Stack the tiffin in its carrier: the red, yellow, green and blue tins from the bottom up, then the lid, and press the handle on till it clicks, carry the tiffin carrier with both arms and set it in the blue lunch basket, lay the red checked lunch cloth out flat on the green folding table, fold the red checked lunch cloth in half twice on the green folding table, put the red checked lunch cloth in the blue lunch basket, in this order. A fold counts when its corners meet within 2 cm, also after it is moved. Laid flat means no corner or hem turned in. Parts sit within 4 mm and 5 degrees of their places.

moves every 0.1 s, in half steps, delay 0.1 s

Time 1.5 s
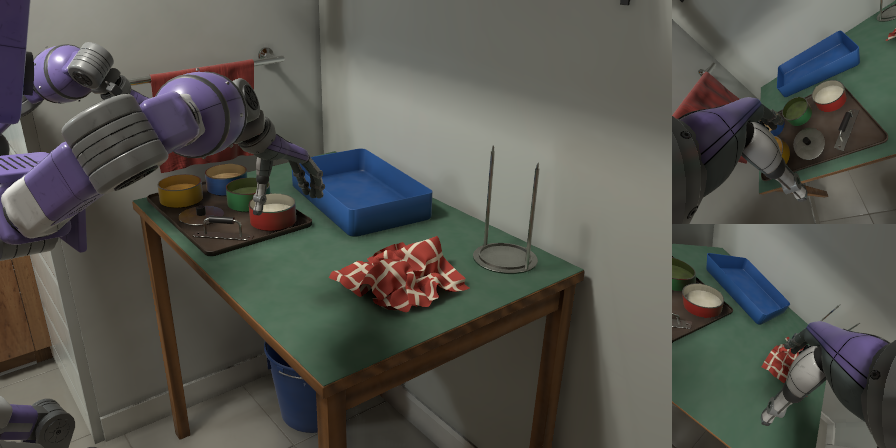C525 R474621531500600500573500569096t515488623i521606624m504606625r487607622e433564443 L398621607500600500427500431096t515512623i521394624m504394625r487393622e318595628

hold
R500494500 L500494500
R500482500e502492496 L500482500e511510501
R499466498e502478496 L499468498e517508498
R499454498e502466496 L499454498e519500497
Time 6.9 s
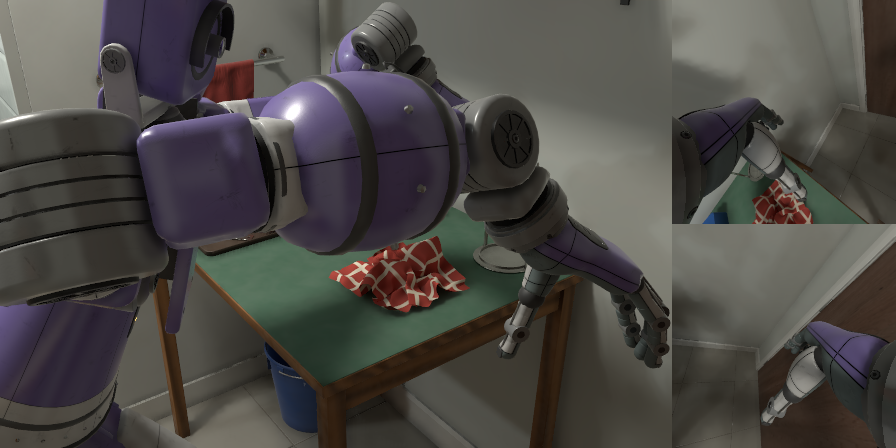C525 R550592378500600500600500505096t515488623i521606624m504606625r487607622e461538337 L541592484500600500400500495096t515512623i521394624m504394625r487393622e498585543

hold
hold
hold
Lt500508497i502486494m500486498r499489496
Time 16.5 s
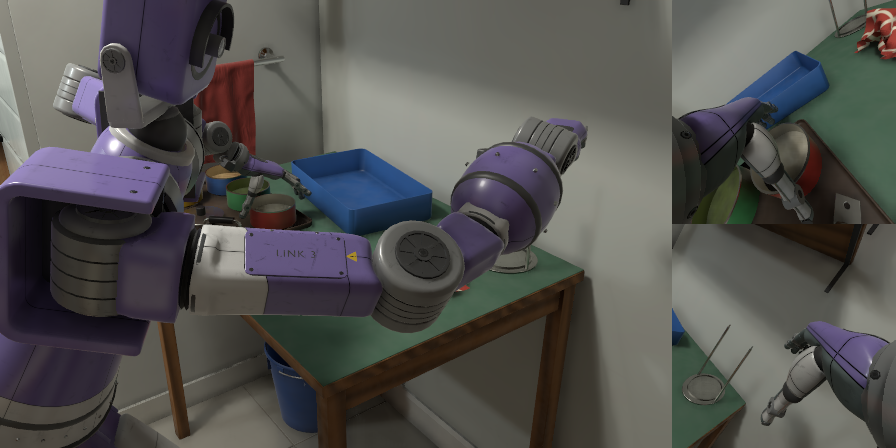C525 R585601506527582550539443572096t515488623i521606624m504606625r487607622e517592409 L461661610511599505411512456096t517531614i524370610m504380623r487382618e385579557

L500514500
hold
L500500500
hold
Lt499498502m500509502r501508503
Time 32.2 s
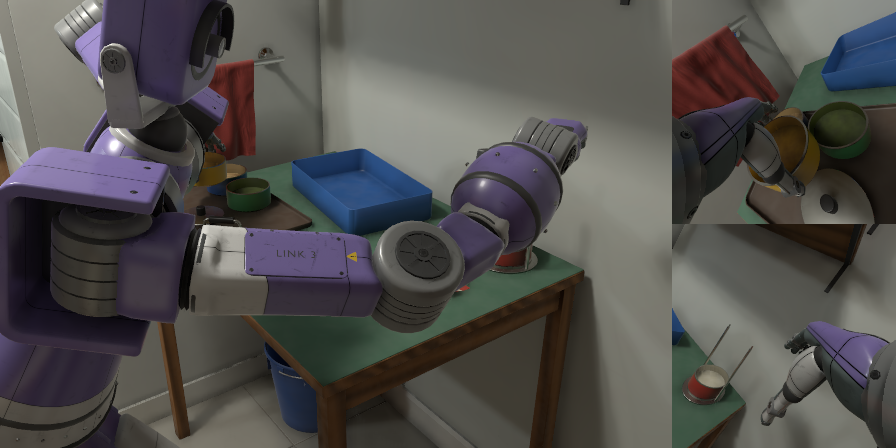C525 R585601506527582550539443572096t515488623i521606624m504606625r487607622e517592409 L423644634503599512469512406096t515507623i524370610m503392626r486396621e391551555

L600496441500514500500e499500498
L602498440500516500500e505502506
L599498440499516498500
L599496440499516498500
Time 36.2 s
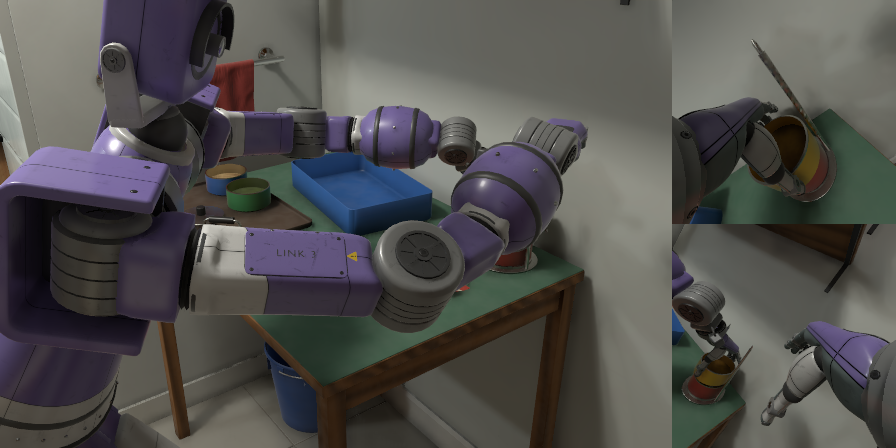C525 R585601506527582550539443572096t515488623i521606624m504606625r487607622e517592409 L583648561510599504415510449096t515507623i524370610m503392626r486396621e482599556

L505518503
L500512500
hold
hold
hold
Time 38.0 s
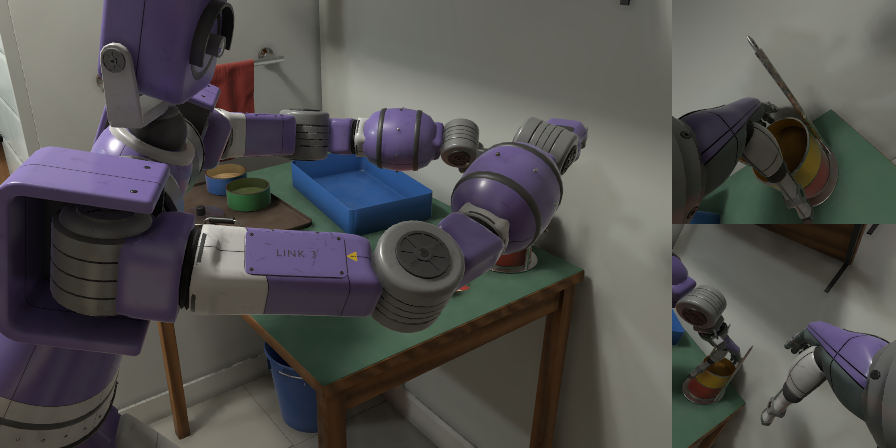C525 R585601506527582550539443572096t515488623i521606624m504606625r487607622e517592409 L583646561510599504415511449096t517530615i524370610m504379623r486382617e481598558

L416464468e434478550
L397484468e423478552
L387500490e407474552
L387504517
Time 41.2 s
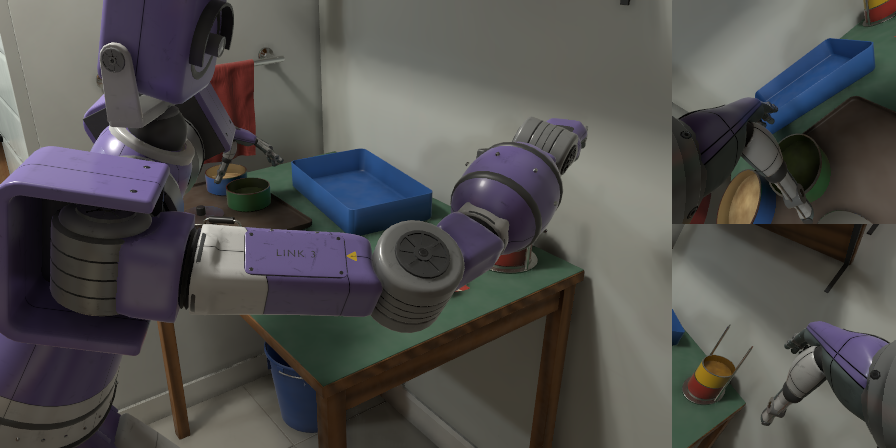C525 R585601506527582550539443572096t515488623i521606624m504606625r487607622e516592409 L444648637511599505411512456096t517530615i524370610m504379623r486382617e419557571

L497518503
L495538504
L498554504
L500556503
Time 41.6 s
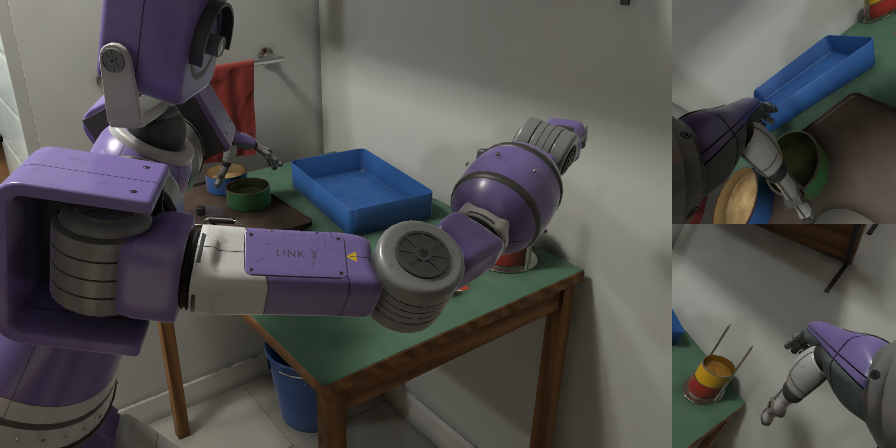C525 R585601506527582550539443572096t515488623i521606624m504606625r487607622e516592409 L443653637511599505411512456096t517530615i524370610m504379623r486382617e420563572

L498546501
L500534500
L500516500
L500506500
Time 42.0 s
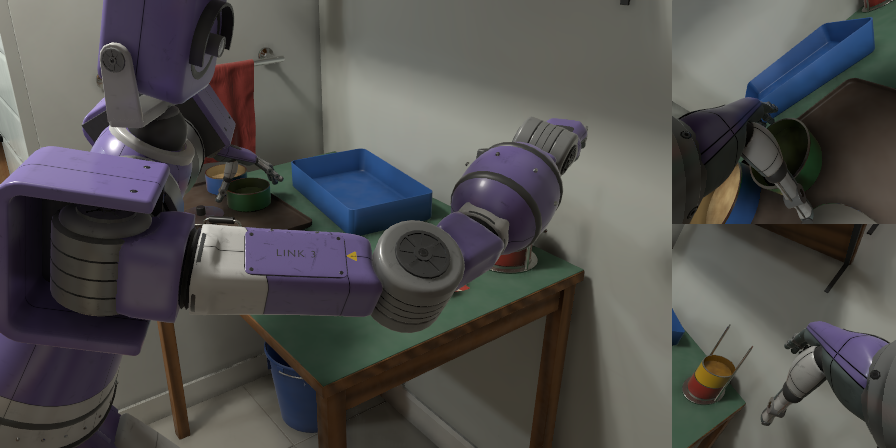C525 R585601506527582550539443572096t515488623i521606624m504606625r487607622e516592409 L443662638511599505411512456096t517530615i524370610m504379623r486382617e422569573

hold
hold
Lt499499501m500509502r501507503
Lt498490505m500521504r501516505
Lt498481509m500525505r501520506
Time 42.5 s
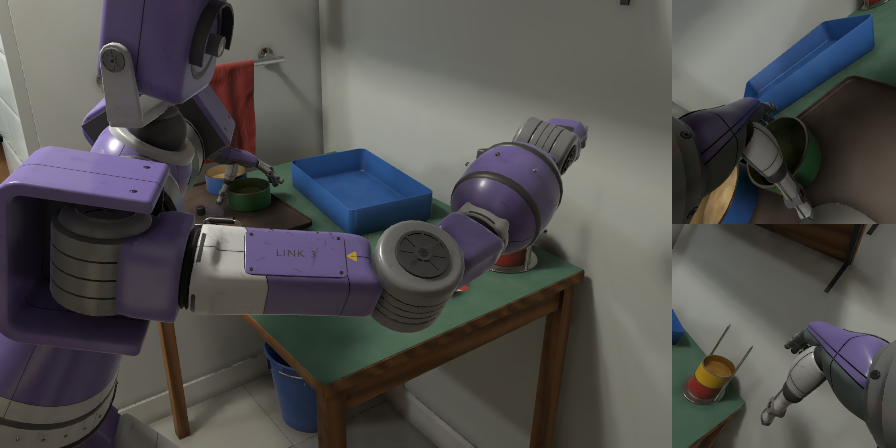C525 R585601506527582550539443572096t515488623i521606624m504606625r487607622e516592409 L443662638511599505411512456096t517527617i524370610m504385624r487385619e422569574

Lt498471507m500522502r500516503
Lt497471505m500524500r500512501
Lt494468502m501525500r500513500
Lt492465499r501517501
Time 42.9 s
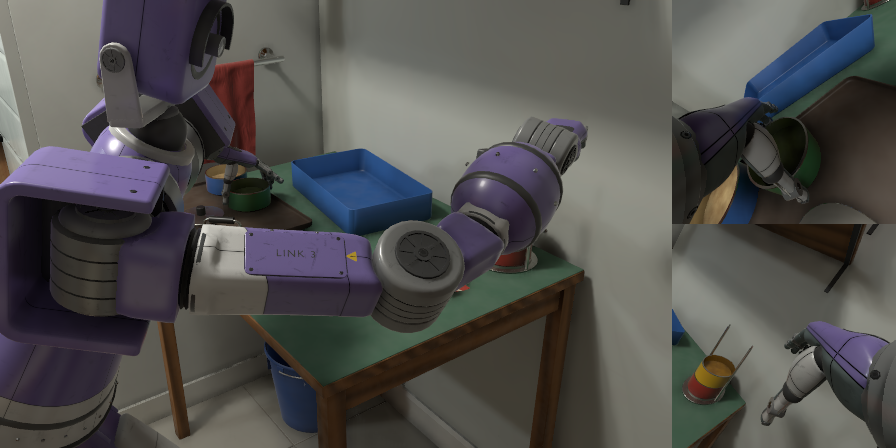C525 R585601506527582550539443572096t515488623i521606624m504606625r487607622e516592409 L443662638511599505411512456096t516512621i524370610m503396626r486399622e422569573

Lt491465499r502522501
Lr503524501
Lt491467499
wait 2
L503480497
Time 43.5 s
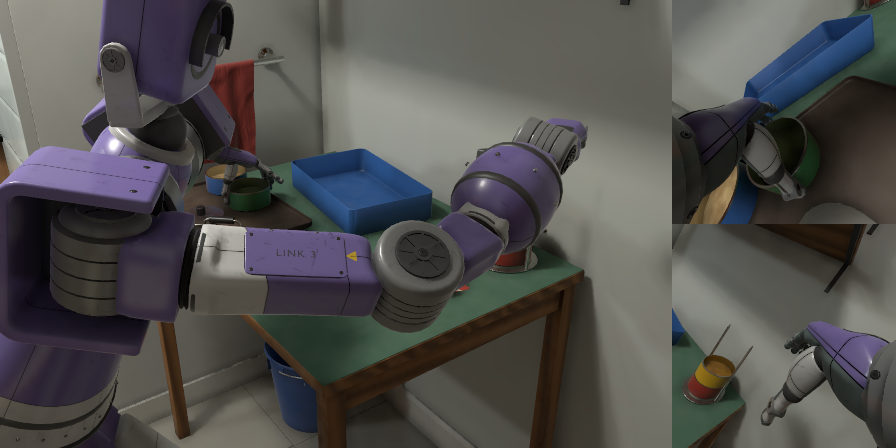C525 R585601506527582550539443572096t515488623i521606624m504606625r487607622e516592409 L443662638511599505411512456096t515510622i524370610m503395626r486399622e422569574

L513460491
L538444474
L564442454
L582444441500498500500
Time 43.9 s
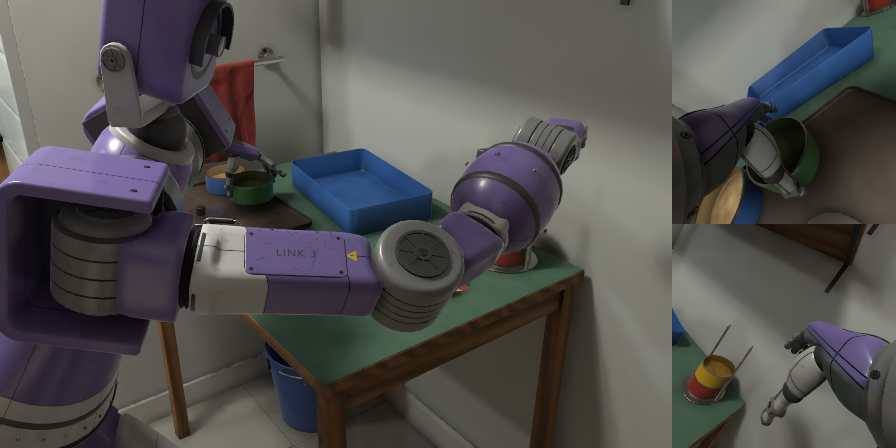C525 R585601506527582550539443572096t515488623i521606624m504606625r487607622e516592409 L448655634511599505411512455096t515508623i524370610m502393626r485397622e419557570

L588450436
L591454433
L588456436
L589456435500498497500
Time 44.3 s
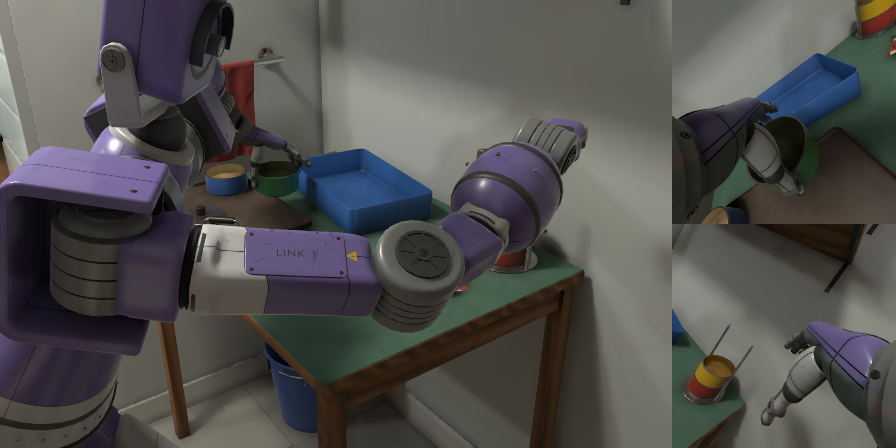C525 R585601506527582550539443572096t515488623i521606624m504606625r487607622e517592409 L466645621510599505412511454096t515507623i524370610m502392626r485396621e418544565

L589456435
L591458433499498498500
L591462433500498500500
L592468435
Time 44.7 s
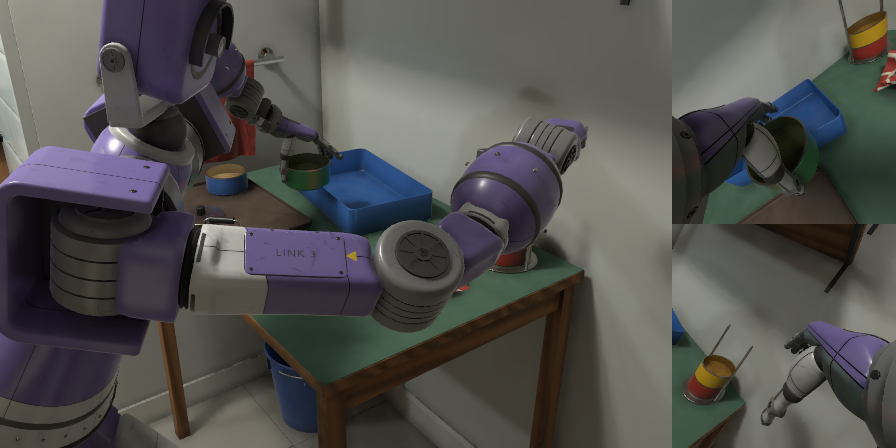C525 R585601506527582550539443572096t515488623i521606624m504606625r487607622e516592409 L485636608510599506413512453096t515507623i524370610m502392626r485396621e417540562

L592472435
L593476434499498498500
L594478431
L594484431
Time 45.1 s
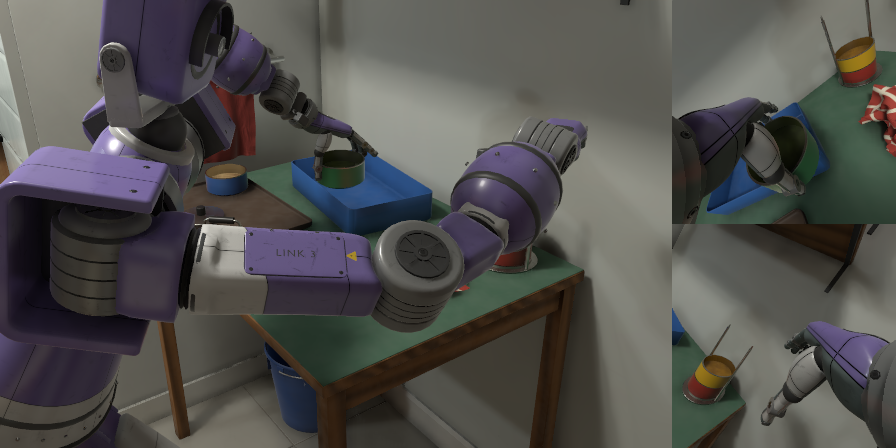C525 R585601506527582550539443572096t515488623i521606624m504606625r487607622e517592409 L504631595510599506413512452096t515507623i524370610m502392626r485396621e418545566

L596488431502498499500
L595494432
L596498431
L595500432
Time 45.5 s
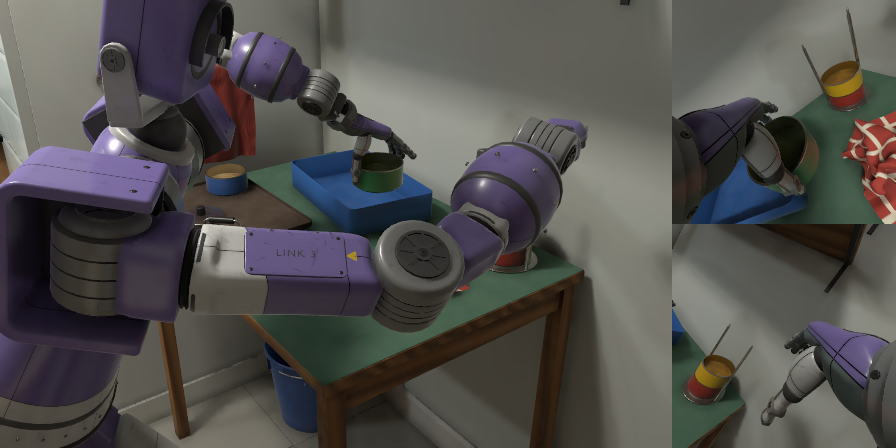C525 R585601506527582550539443572096t515488623i521606624m504606625r487607622e517592409 L524629580510599506414512451096t515507623i524370610m502392626r485396621e429561573

L595502432499498498500
L593504434499496498500e598688493
L595506432e615670468
L599506434502498499500e621624450
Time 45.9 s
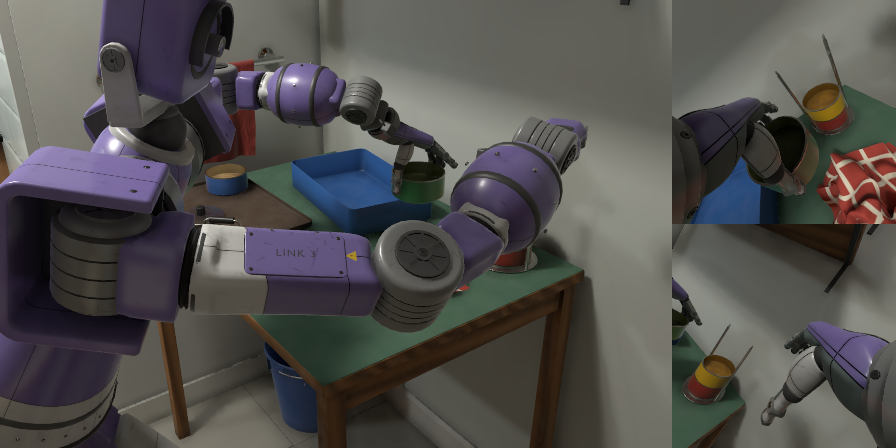C525 R585601506527582550539443572096t515488623i521606624m504606625r487607622e517592409 L544630567510599505415512449096t515507623i524370610m502392626r485396621e448595573

L603508439e620584440
L604512454e610552438
L602518471e597532438
L580518488e572516452
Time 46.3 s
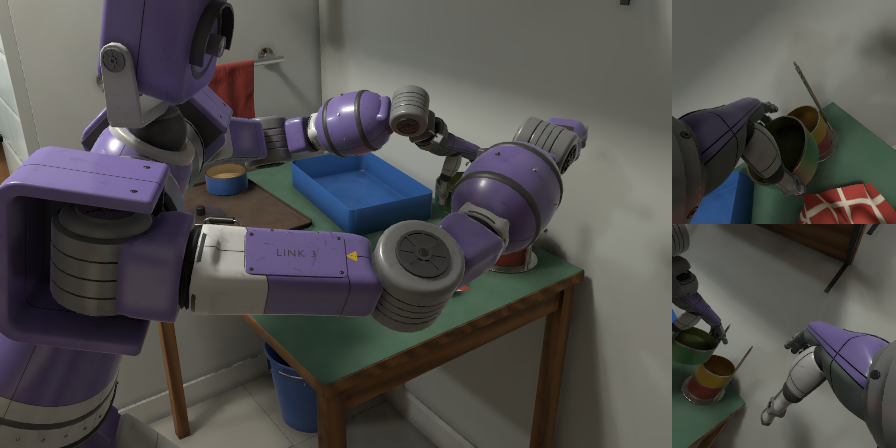C525 R585601506527582550539443572096t515488623i521606624m504606625r487607622e517592409 L565632556510599506415512449096t515507623i524370610m502392626r485396621e471608560

L557512498e546506467
L528506502e524500484
hold
L500500503
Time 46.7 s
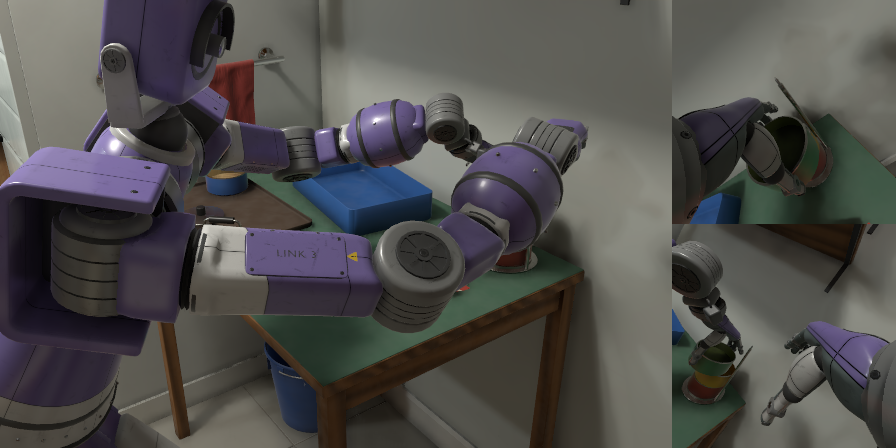C525 R585601506527582550539443572096t515488623i521606624m504606625r487607622e517592409 L575635555510599506415512449096t515507623i524370610m502392626r485396621e478609556

hold
hold
hold
L511500509497498500500
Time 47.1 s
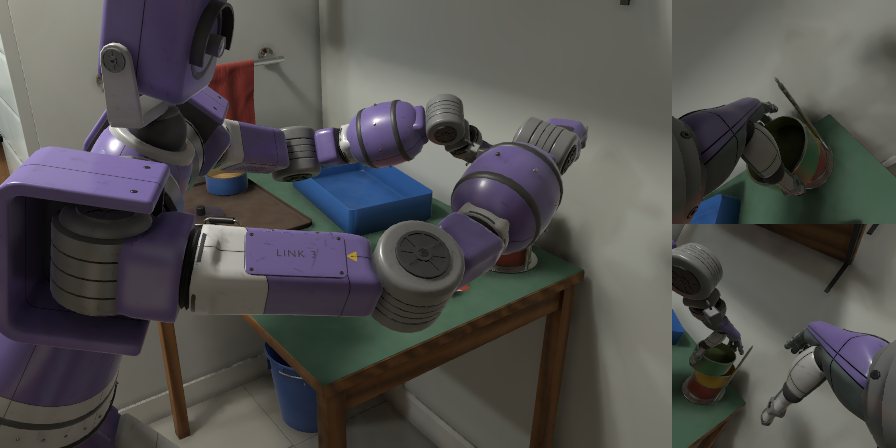C525 R585601506527582550539443572096t515488623i521606624m504606625r487607622e517592409 L575635556511599506415513449096t515507623i524370610m502392626r485396621e477609556

L524502519494498500500
L534504523496500501500
L535504522
L529508517
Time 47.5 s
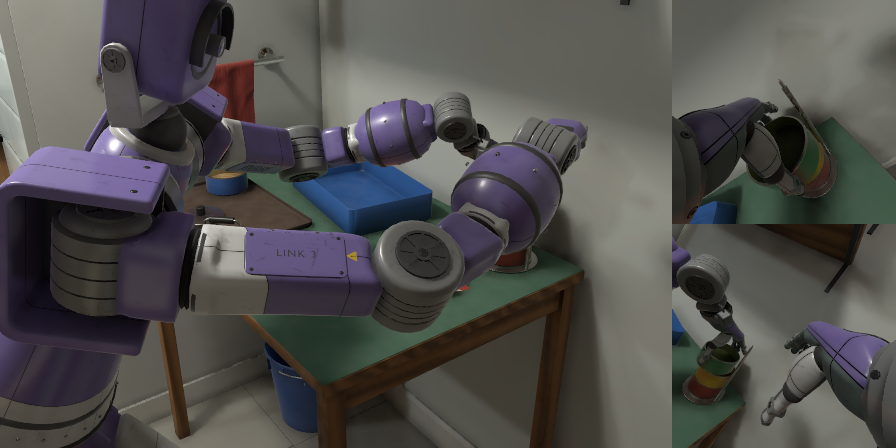C525 R585601506527582550539443572096t515488623i521606624m504606625r487607622e517592409 L581636560510599503415510448096t515507623i524370610m502392626r485396621e482608553

L520512514
L512518508
L504520502
hold
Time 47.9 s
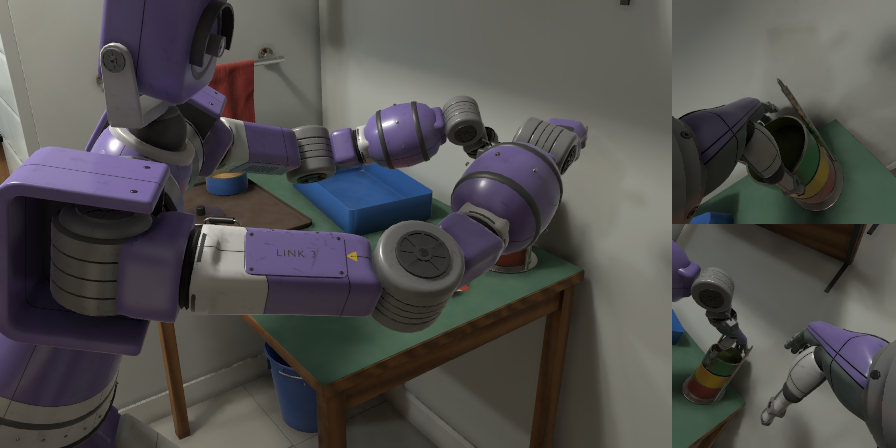C525 R585601506527582550539443572096t515488623i521606624m504606625r487607622e517592409 L584639562510599504415511448096t515507623i524370610m502392626r485396621e484608551

L497504500
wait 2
L500504500t499487502m500501501r500500501
Lt503519494m500482495r498482493
Lt508523492m500478492r497477490
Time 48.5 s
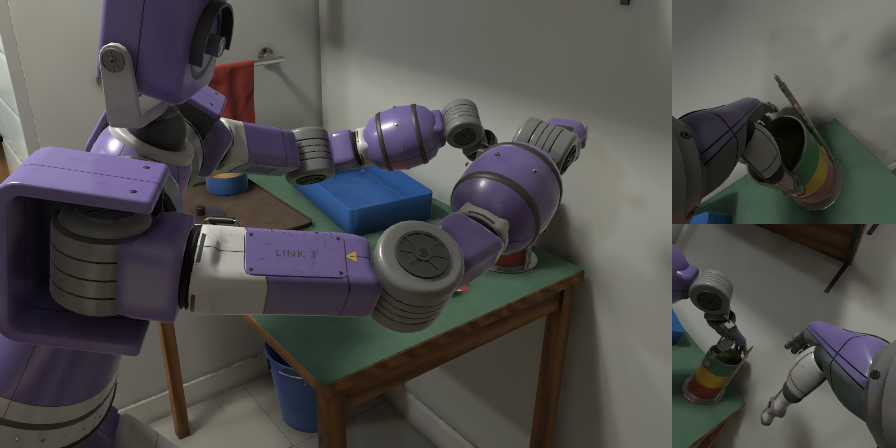C525 R585601506527582550539443572096t515488623i521606624m504606625r487607622e517592409 L584639562511599504415511448096t515508623i524370610m502391626r485394621e484608551

Lt513524490m500477490r497478489
L500502500t503513493m501496499r500494498
Lt496505497m501507504r503506504
Lt492501499m501511505r503509506
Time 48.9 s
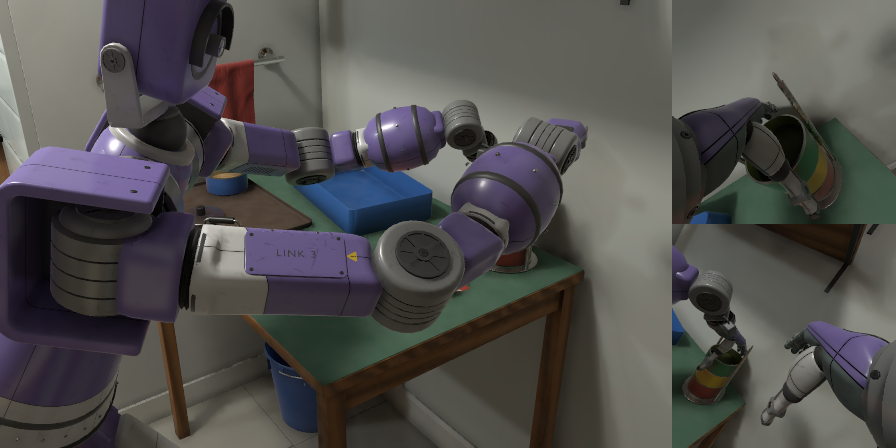C525 R585601506527582550539443572096t515488623i521606624m504606625r487607622e517592409 L584640562510599504415511448096t524531614i524370610m503370619r483373612e484608551

Lr502507504
Lm501503501
hold
Lr501501500
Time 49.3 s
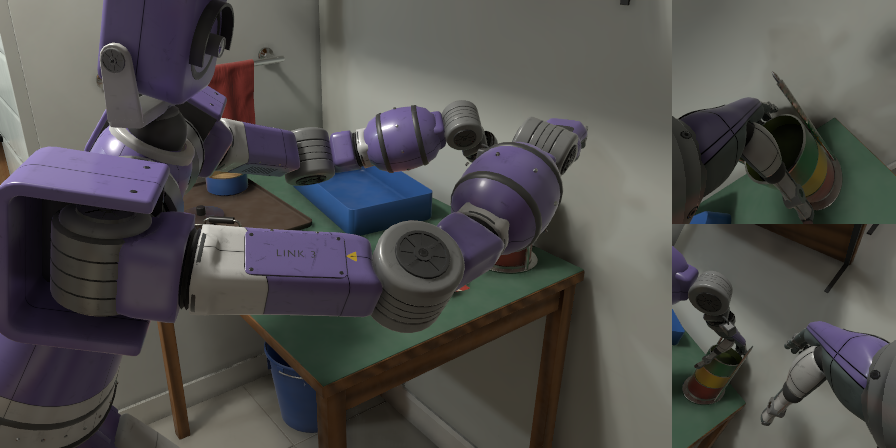C525 R585601506527582550539443572096t515488623i521606624m504606625r487607622e517592409 L584640562510599504415511448096t517531614i524370610m504380623r486382618e484608551

hold
L500496500
L500480500
L496460498
L474448488
L448448477
